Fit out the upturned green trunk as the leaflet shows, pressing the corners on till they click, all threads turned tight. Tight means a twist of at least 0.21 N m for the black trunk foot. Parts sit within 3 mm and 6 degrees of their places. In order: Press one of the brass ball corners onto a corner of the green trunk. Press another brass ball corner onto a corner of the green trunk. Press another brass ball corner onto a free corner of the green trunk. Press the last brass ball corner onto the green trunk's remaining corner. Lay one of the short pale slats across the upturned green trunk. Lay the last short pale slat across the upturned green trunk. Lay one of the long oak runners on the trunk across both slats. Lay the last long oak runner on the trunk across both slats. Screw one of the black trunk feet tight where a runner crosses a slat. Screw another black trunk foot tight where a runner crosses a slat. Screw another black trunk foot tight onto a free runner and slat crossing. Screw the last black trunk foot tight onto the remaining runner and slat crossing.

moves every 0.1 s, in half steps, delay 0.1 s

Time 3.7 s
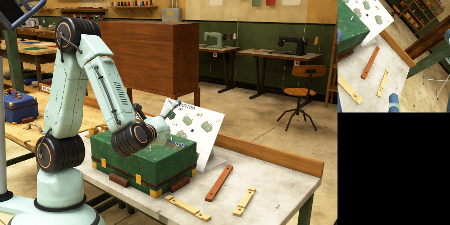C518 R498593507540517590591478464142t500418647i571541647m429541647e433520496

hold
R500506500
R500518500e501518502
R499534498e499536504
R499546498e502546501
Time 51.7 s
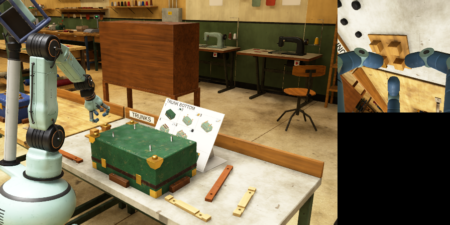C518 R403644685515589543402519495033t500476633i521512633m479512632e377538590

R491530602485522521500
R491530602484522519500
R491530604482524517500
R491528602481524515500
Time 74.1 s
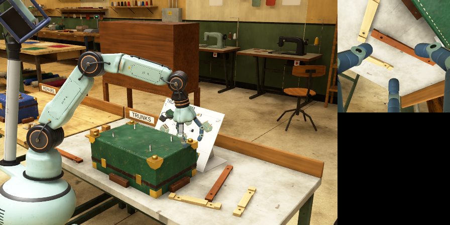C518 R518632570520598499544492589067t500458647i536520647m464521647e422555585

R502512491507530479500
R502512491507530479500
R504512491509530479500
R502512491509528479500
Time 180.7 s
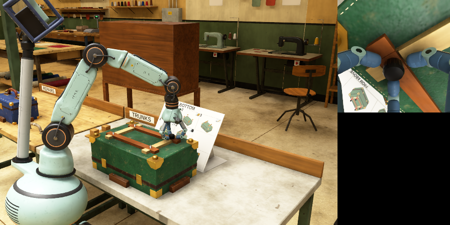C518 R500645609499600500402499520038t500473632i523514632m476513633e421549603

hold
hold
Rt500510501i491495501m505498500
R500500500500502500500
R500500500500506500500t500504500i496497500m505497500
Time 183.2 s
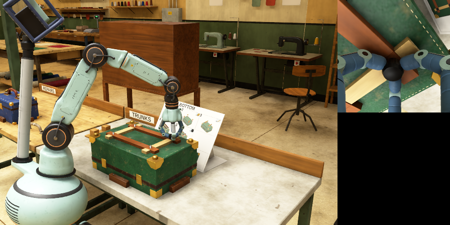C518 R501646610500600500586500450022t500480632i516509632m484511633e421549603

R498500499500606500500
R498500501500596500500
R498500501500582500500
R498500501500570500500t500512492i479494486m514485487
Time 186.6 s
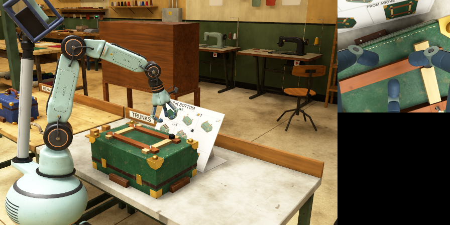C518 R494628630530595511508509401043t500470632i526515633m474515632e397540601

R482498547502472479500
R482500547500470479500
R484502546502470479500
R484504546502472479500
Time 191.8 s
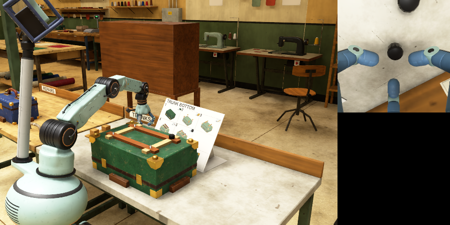C518 R457683745505600506535493593043t500470632i526515633m474515632e419600665

R501550504
R501534502
R500516500
hold
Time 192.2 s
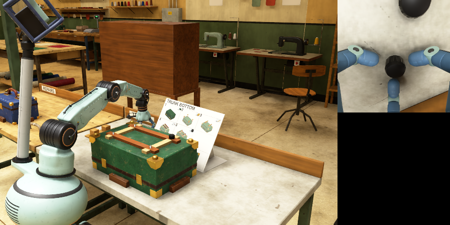C518 R458691745505600506535493593043t500470632i526515633m474515632e419605666

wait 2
Rt500506500i496497500m504498500
hold
Rt500505500i495497500m504498500
Rt500503500i495498500m504498500
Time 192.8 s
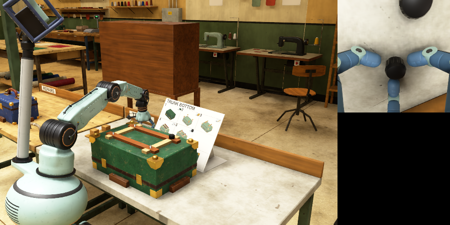C518 R458691745505600506535493593037t500474632i523513633m477513632e419605666

Rt500503500i495498500m504498500
Ri495498500m504498500
Rt500503500i495497500m504498500
Rt500503500i495497500m504498500
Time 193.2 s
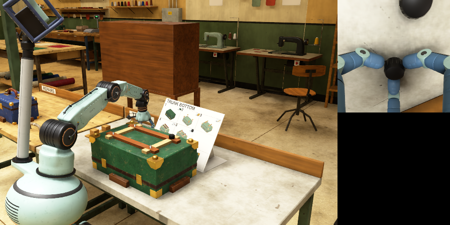C518 R458691745505600506535493593027t500478632i518510633m481511633e419605666

Rt500504500i500500499m499500500
Rt500501499i496498497m503498498
Rt500505496i489494492m511494493
Rt500510493i483490488m517491488
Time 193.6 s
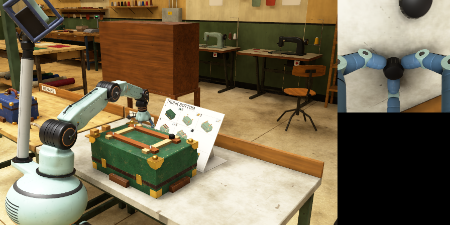C518 R458690745505600506535493593024t500480633i516510633m482510633e419605666

R500496500t500512492i482490487m518491487
R501476498500498500500i483491488
R500450492500496500500m517491489
R500434469498492501500
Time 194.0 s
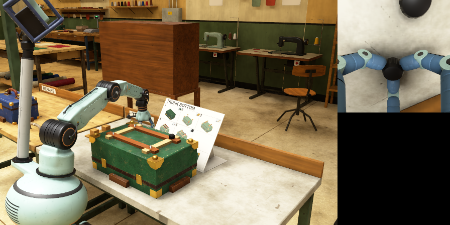C518 R458688745505600506535493593021t500480632i515509632m483509631e419603666

R497428445498488501500
R496430426498484501500
R498434416496484501500
R498440416496484501500
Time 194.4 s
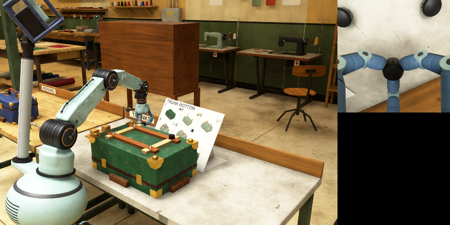C518 R457672732504600505525494597021t500480632i515509632m483509632e417579654

R497442414496482501500
R495442414496484501500
R496440416497484503500
R498440416497484503500
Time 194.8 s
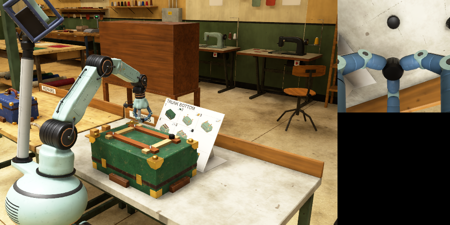C518 R456661715504600504514495599021t500480632i515509632m483509632e415566643

R497440414496482501500
R497440414496482501500
R497440414496484501500
R496442412497484503500
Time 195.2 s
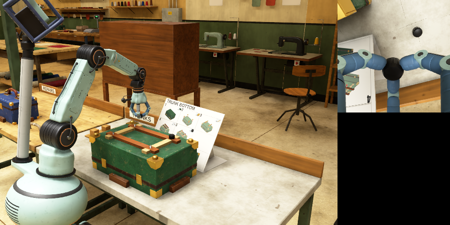C518 R455646693502600503499497600021t500480632i515509632m483509632e407550624

R498448411497484503500
R497452407496484501500
R496458404496482501500
R496472404496482501500
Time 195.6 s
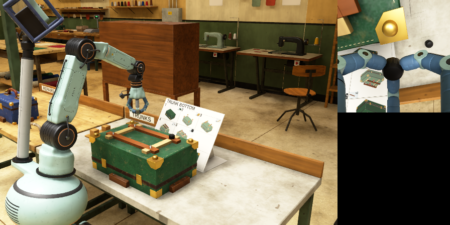C518 R455636676501600502489498599021t500480632i515509632m483509632e401544613

R497484405497484503500
R498498416499488502500
R498508434498492501500
R499508465
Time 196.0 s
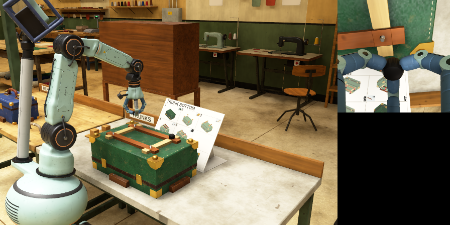C518 R454633654500600502476498597021t500480632i515509632m483509632e391539601

hold
R502500499i484490488m517492488
hold
R500502500
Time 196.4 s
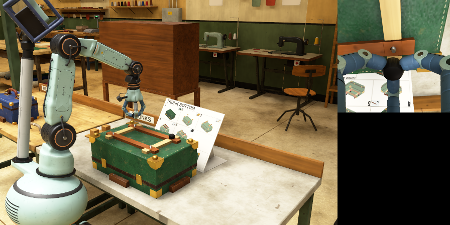C518 R454634651500600501475499597021t500480632i515509632m483509632e391539600

R499518502
R499536502
R498540501
R498534501
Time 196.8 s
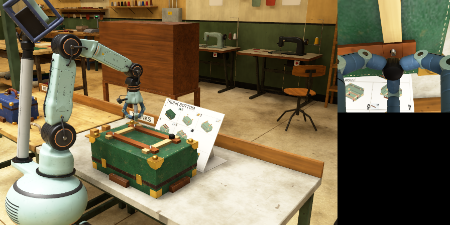C518 R454638651500600500475500597021t500480632i515509632m483509632e392540601

R501520502
R501510502
R498504501
R497502497
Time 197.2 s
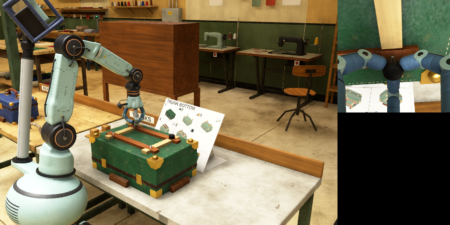C518 R453643651500600500475500597021t500480632i515509632m483509632e394540603

R501504496
R503504497
R502504501
R501506502
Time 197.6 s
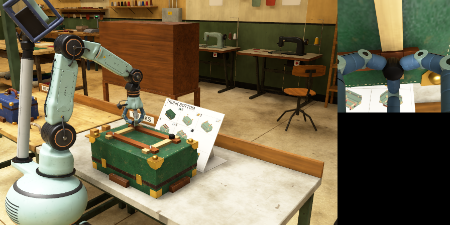C518 R453643651500600500475500597021t500481632i516509632m483509632e394540603

R501506502
R502506501
R502504501
hold
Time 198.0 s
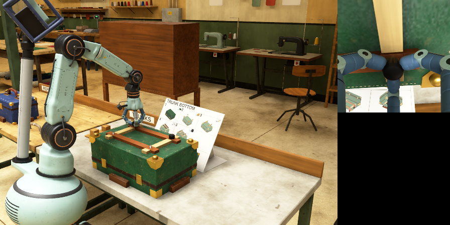C518 R453645651500600500475500597021t500480632i516508632m484509631e395540603

hold
R502500501t500514490i480489486m519491487
R502500499500502500500t500515489i480489485m520491486
R502500499500506500500
R504500499498514501500
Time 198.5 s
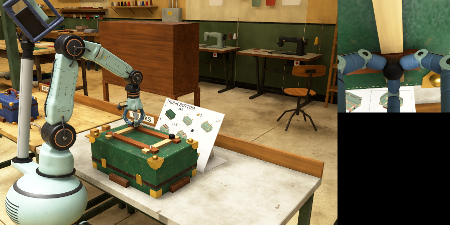C518 R453645651500600501477499597021t500481632i516509632m484509631e395540603

R504500499498550499500
R502500499499588498500
R502500499500604500500
R501500498498606501500t500514490i481489486m519491487
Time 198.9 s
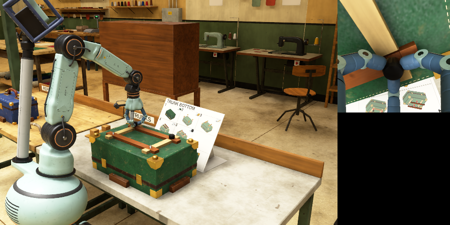C518 R453645651500600501532499595021t500481632i516509632m484510631e395540603

R501500498498606501500
R501500498500608500500
R501500498500608500500
R501500498498608501500
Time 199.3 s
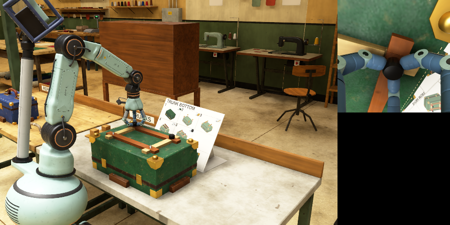C518 R453645651500600501586499551021t500481632i516509632m484510632e395540603

R501500498498608501500t500513491i481490487m518491488
R499500498498608501500
R499500498500606500500
R500500500500606500500
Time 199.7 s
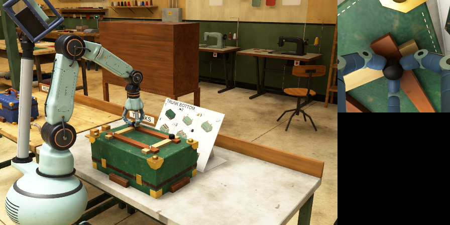C518 R454645651500600500596500473021t500481632i516509632m484509632e395540603

R500500500500606500500
R500500500500608500500
R500502500500606500500i482490488m517492489
R500502500500606500500
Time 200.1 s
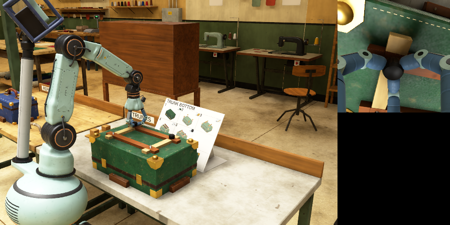C518 R454645651500600500546500411021t500481632i516509632m484509632e395540603

R500500500500606500500
R500502500500606500500
R500502500500608500500
R500502500500600500500
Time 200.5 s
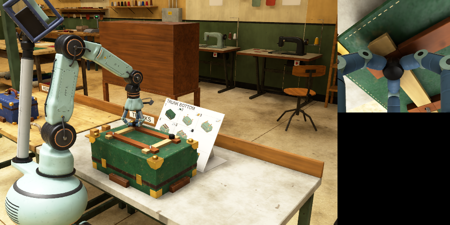C518 R453645650500600500458500409021t500481632i516509632m484509632e395540603

R502502501500562500500
hold
hold
Rt500512491i483490488
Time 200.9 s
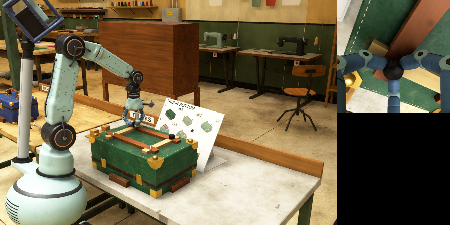C518 R453645650500600500435500424021t500481632i516509633m483510632e395540603

Rt500509494i487492492m513494492
Rt500503498i495497498m505498498
R500500500500498500500t500499500i501500500m499500500
R500500500500494500500t500497500i503502500m498501500
R501502502500484500500t500495500i504503500m496502500
R501502502500448500500t500492501i508505500m494504500
R500500500500410500500t500495500i506503499m494504500
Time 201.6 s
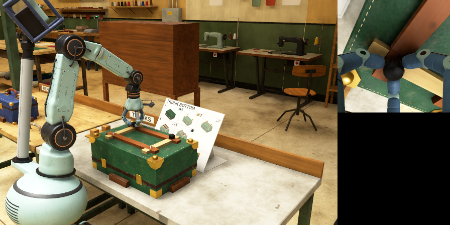C518 R453645651500600500444500417029t500477632i519511633m480511632e395540604

R500500500502394499500i504502500m497502500
R500500500502392499500i501500500
R500500500500390500500
R500500500500390500500t500500501
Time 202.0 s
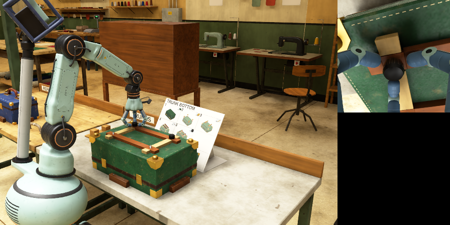C518 R453645651500600500521500402039t500473632i524514633m476514632e395540603

R500500500501392502500
R500500500501390502500
R500500500500392500500
R500500500500390500500
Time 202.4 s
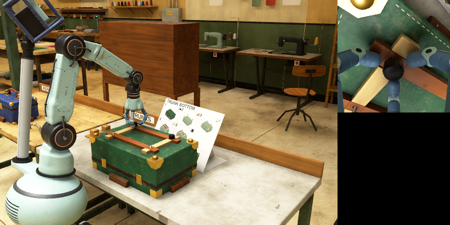C518 R453645651500600500586500449039t500473633i524513633m476514632e395540603

R500500500501390502500
R502500499501392502500
R500500500502390499500
R500500500502390499500
